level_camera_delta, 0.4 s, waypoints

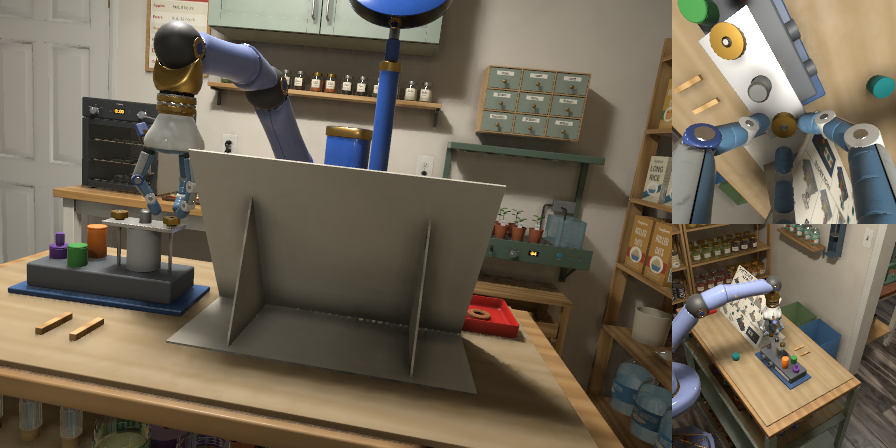R -256 143 763, 0 100 0, 91 0 42, 32, tips 0 -24 147, 21 11 146, -21 12 147. Base. Camera 313, 2 18 98, 99 -11 0

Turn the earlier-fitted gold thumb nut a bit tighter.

R500516500500496500499i500500500m500500500 B500500500
